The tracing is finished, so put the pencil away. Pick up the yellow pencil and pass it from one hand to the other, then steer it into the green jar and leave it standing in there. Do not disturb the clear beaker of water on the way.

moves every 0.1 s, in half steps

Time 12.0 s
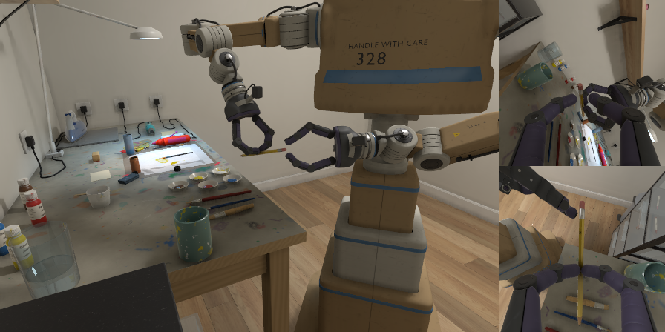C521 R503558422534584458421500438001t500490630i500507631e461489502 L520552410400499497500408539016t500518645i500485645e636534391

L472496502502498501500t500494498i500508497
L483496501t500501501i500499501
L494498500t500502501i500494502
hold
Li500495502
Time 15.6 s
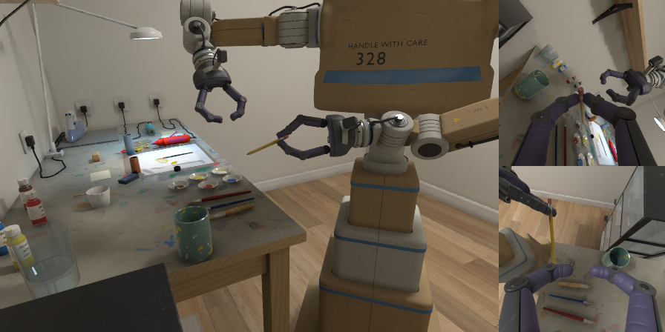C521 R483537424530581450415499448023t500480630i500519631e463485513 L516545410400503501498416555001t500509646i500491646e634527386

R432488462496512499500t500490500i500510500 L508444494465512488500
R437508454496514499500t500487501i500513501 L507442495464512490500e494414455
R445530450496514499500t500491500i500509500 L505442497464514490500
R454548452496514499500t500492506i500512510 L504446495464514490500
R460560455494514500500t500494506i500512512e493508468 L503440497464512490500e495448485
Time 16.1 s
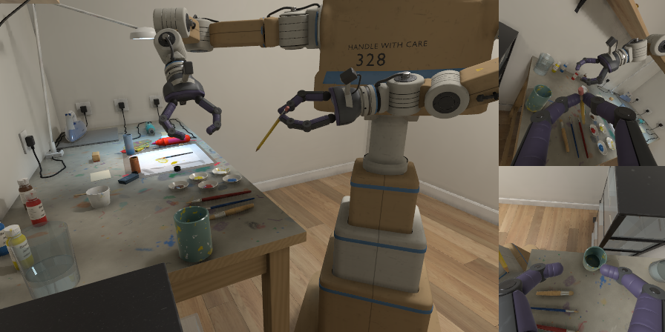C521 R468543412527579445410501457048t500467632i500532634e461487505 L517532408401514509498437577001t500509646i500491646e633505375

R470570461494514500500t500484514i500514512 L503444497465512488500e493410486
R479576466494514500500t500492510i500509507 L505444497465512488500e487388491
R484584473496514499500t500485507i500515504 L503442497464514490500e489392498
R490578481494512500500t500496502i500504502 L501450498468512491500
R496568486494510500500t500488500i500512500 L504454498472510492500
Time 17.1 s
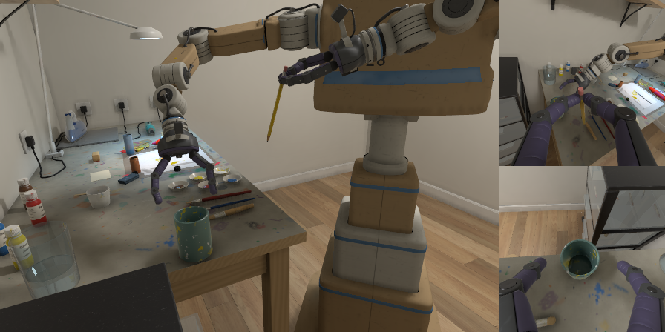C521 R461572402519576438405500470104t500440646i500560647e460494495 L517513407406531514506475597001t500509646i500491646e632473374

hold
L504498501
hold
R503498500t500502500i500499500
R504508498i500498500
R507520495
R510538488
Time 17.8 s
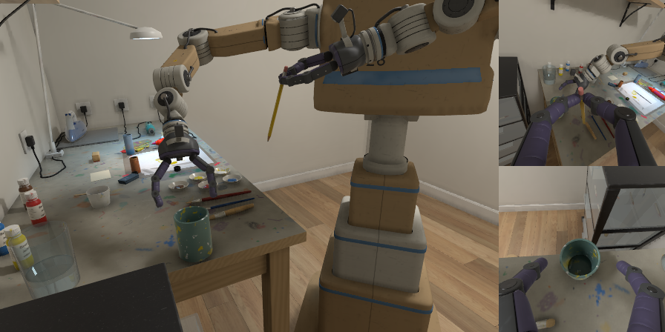C521 R461574401519576438404500470101t500441646i500559647e460495494 L517513407406532514506475597001t500509646i500491646e632473374

R512550484t500504500i500495500
R510550482i500495500
R507544485i500495500
R506528490t500499500i500499500
R504514495t500504501i500491501
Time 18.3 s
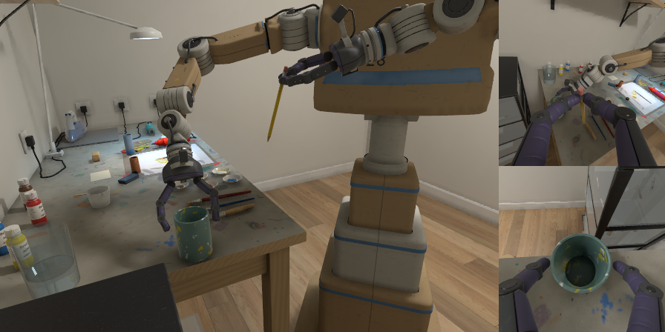C521 R463586397519576438405500470092t500445646i500554647e461502487 L517514407406532514506475597001t500509646i500491646e632473374

Rt500501500i500499500
Rt500504500i500492500
Rt500499500i500503500
Rt500503500i500496500
Rt500504500i500495500
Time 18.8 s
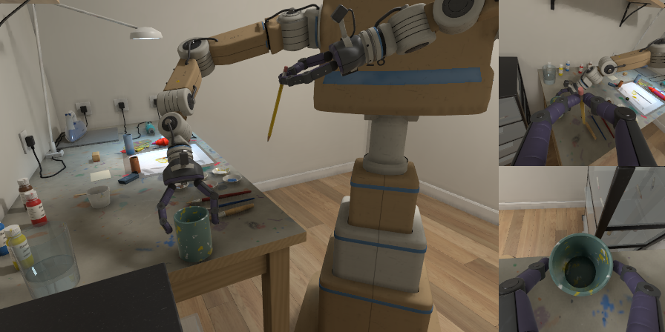C521 R463588396519576438405500470084t500448646i500549647e462502486 L517513407406532514506475597001t500509646i500491646e632473374

Rt500505500i500496500
Rt500504500i500496498
Rt500503500i500495496
Ri500495495
Rt500503500i500499499
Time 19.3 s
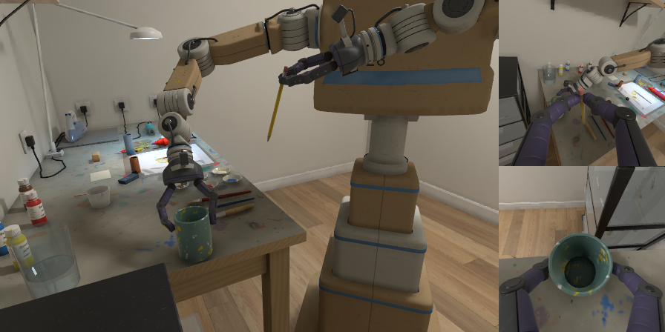C521 R463588396519576438404500470073t500453646i500542643e462502486 L517514407406532514506475597001t500509646i500491646e632473374

R504496501i500493501
Rt500514499i500479498
Rt500523497i500465492
Rt500526495i500463489
Rt500527495i500464486
Rt500527495
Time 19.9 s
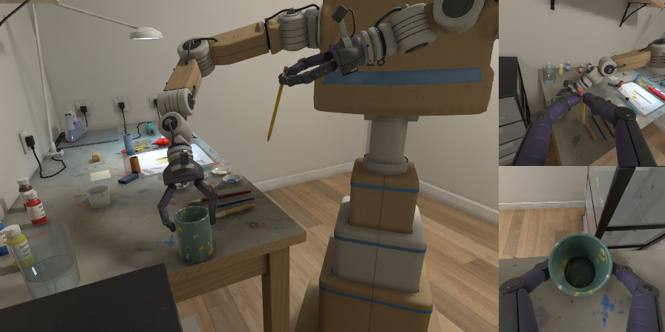C521 R463588396519576438404500470068t500455646i500540644e462502486 L517513407406532514506475597001t500509646i500491646e632473374

hold
hold
R503486503
R507474504500498500500 L502496501
R516452509498492499500 L500492503499502502500
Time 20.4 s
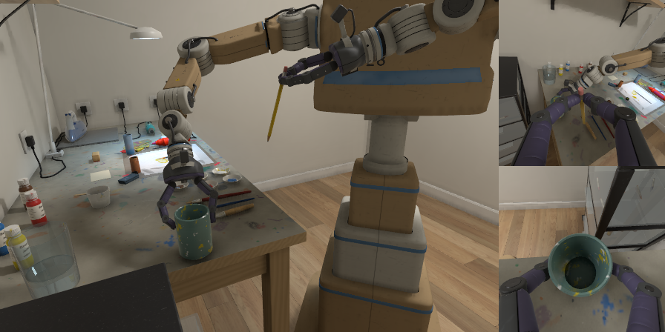C521 R463586397519576438405500470068t500456646i500540643e461501487 L517513407406532514506475597001t500509646i500491646e632473374

R531432516500486500500 L500490503
R547420528500478500500 L500488503500502503500
R562420535500472500500 L499488504502504501500
R574428543500468500500 L497488503502504501500
R583436548500466500500 L497488503502504501500
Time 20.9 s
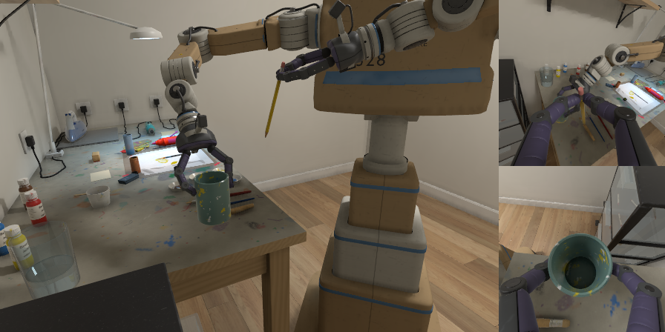C521 R476568404531576443413499451068t500455646i500540643e460493497 L515511408406530517509474596001t500509646i500491646e632473375

R589450550501466498500 L499488504
R593456551501464498500 L500490503500502503500
R589466550501466498500 L500492503
R580472545498470499500 L502494501
R561480534500478497500
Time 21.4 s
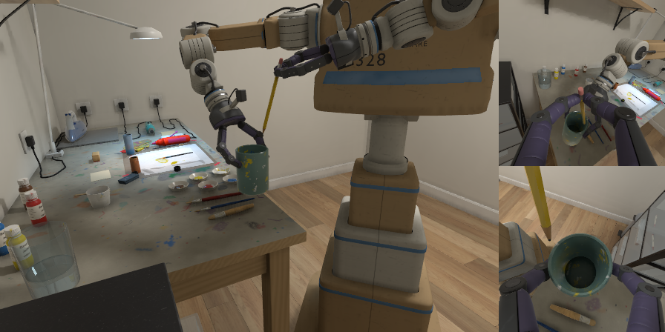C521 R499558417546576454430499428068t500455646i500540643e461490503 L515510408406529518511474596001t500509646i500491646e631473375

R540488521501486498500
R519492511
R507494504
hold
hold
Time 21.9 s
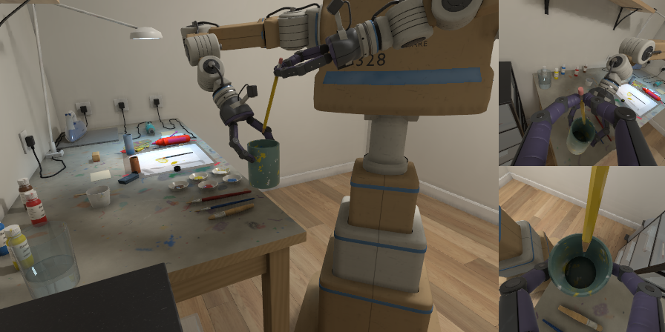C521 R504557420549576457435500424068t500455646i500540643e461490503 L515510408406529518511474596001t500509646i500491646e631473375

hold
hold
hold
R504498501
hold
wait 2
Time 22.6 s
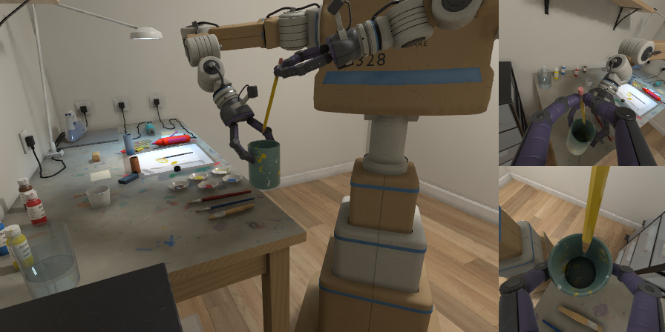C521 R504557420550576458435500424068t500455646i500540643e461490503 L515510408406529518511474596001t500509646i500491646e631473375

L503504503
L503512505
L501530508
L499548510
L497566513
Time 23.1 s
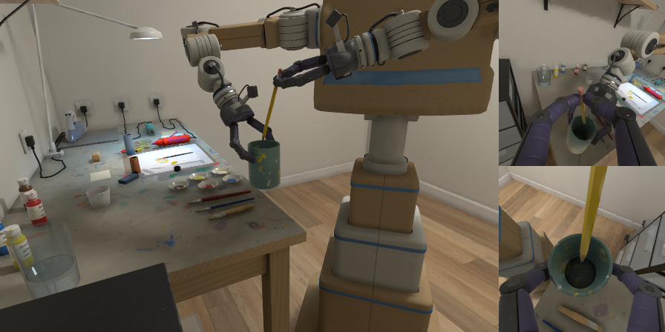C521 R504557420550576458435500424068t500455646i500540643e461490503 L514516409406529518511474596001t500509646i500491646e630478375

L495574515
L494574513
L495572515
L496556510
L499542507
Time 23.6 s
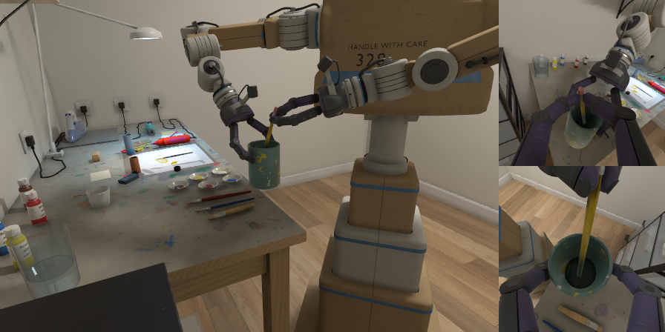C521 R504557420550576458435500424068t500455646i500540643e461490503 L512535412406529518511474596001t500509646i500491646e625492377

L500524506
L502510504
hold
Ri500465489
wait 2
Lt500493497i500511495
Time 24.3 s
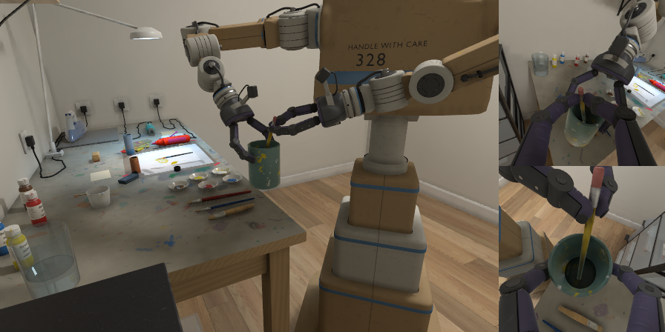C521 R504557420550576458435500424068t500456646i500540643e461490503 L511539413406529518511474596001t500509646i500491646e624495378

Lt500501500i500501500
Lt500502500i500498500
Lt500504500i500496500
Lt500506500i500493500
Lt500506500i500493500
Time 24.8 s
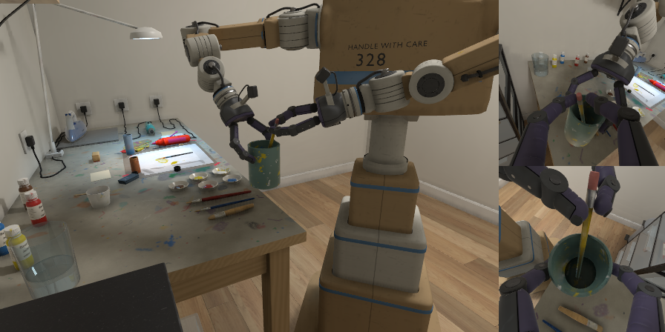C521 R504557420550576458435500424068t500456646i500540643e461490503 L511539413406529518511474596012t500515646i500486646e624495378

Li500496500
hold
L507494501t500511500i500489500
L516490500t500521500i500479500
L530480496
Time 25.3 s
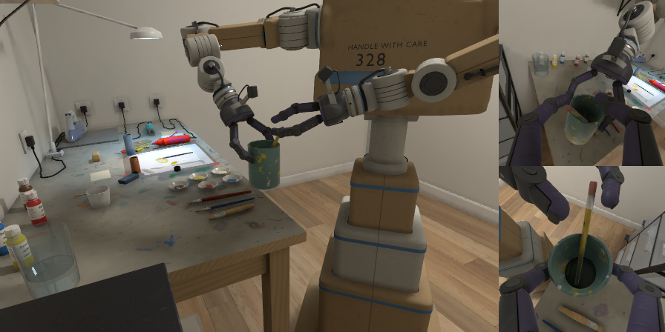C521 R504557420550576458435500424068t500456646i500540643e461490503 L513538413406529518511474596044t500532646i500471647e625495377

L545466494
R497496497 L557456489
R488498495500504500500 L566450488500502500500
R473502485500510500500 L567448489
R453506475499518502500 L563452491e557452480
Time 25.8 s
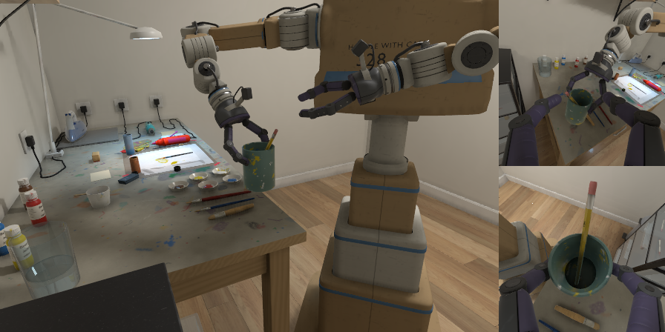C521 R499558417548576455431501428068t500455646i500540643e461490503 L529526410406529518511474596059t500538646i500462646e639485370

R435514465499524502500 L549462492
R423522457500528500500e496502478 L534474495
R417532452500532500500 L520484499
R416538451499534502500
R422550456500534503500 L504496501
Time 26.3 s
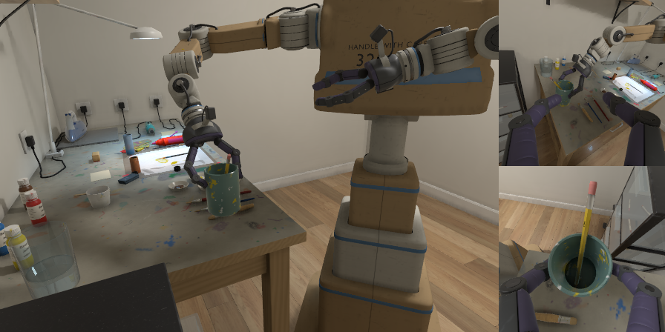C521 R477567405534575444414501449068t500456646i500540643e460492497 L535522408406529519511474596060t500538646i500462646e646479369

R427558459500534503500
R439564466499530502500
R451566474499526502500
R468558483499520502500
R484544491499512502500
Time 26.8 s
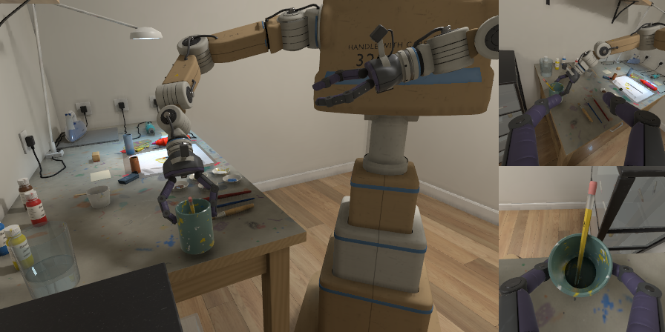C521 R463585397521576438405501469068t500456646i500540643e461500488 L535522408406529519511474596060t500538646i500462646e646479368

R495526496499506502500
R500510500
R502502501
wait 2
R503498500t500520497i500473494
Rt500507499i500490499
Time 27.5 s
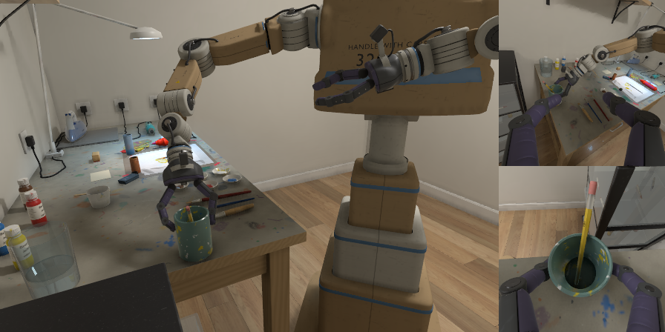C521 R463588396520575437404500470068t500455646i500540643e462502486 L535522408406529519511474596060t500538646i500462646e646479368

Rt500499500i500501502
Rt500497500i500503504
Rt500495500i500504503
Rt500491500i500510502
Rt500495500
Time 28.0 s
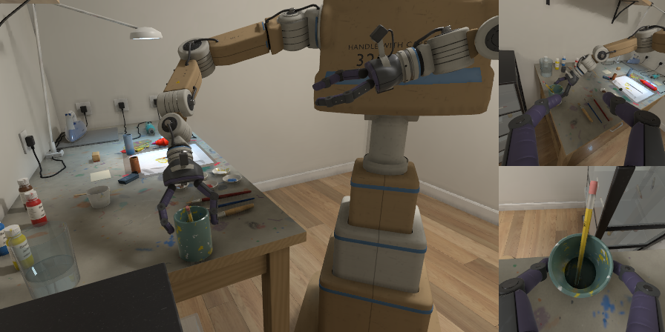C521 R463588396519576437404500471084t500448646i500548647e462503486 L535522408406529519511474596060t500538646i500462646e646479368

Ri500506500
hold
hold
R502496504t500496500i500504500
R502492507t500494500i500506500
R500488513t500495500
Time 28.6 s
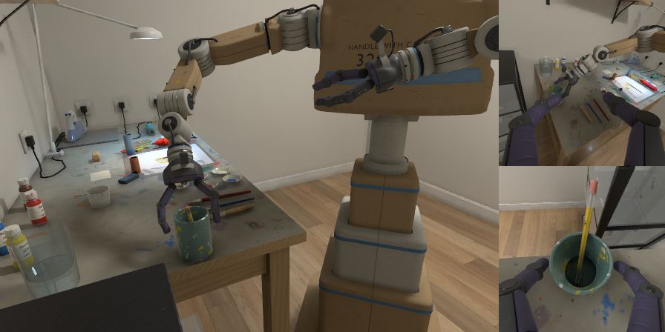C521 R463587397519576437404500471096t500443646i500556647e462502487 L535522408406529519511474596060t500538646i500462646e646479369

R495478524
R490466539
R487452555
R482440567
R484438565
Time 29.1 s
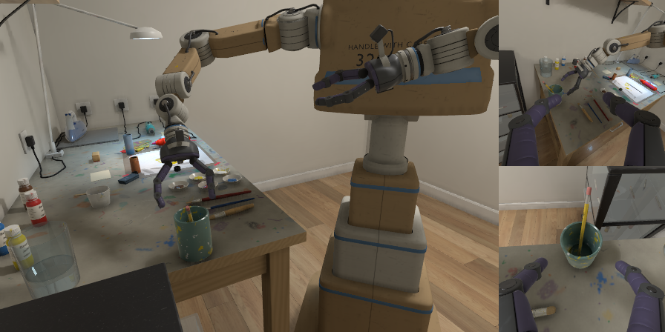C521 R459578409519576437404500471099t500442646i500558647e461496500 L535522408406529519511474596060t500538646i500462646e646479368

R486444556
R492458540
R495472527
R500486513
hold
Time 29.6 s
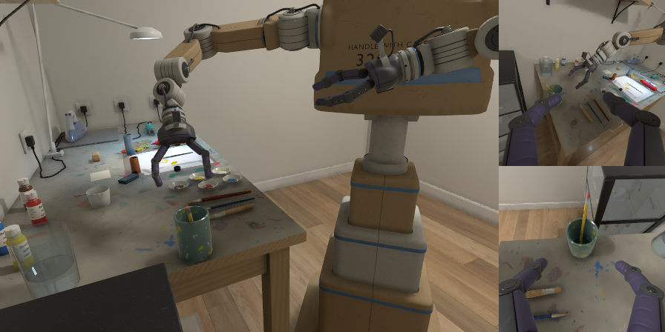C521 R456569418519575437404500471099t500442646i500558647e462491510 L535522408406529519511474596060t500538646i500462646e646479368

hold
hold
hold
hold
hold
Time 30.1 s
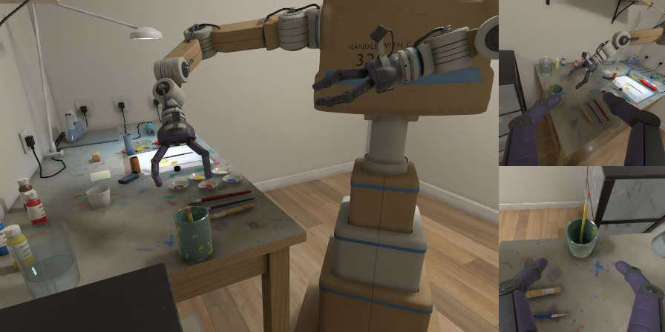C521 R456569418519576437404500471099t500442646i500558647e462491510 L535522408406529519511474596060t500538646i500462646e646479368

hold
hold
hold
hold
hold
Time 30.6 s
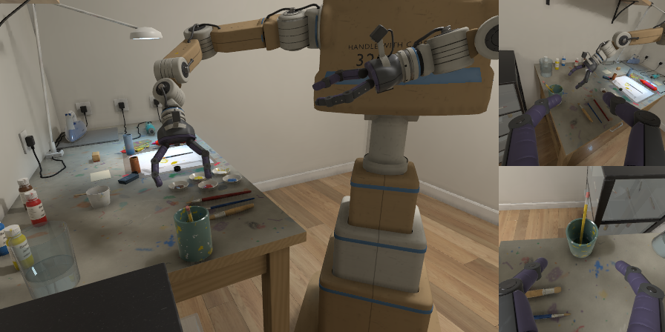C521 R456569418519576437404500471099t500442646i500558647e462491510 L535522408406529519511474596060t500538646i500462646e646479368

done
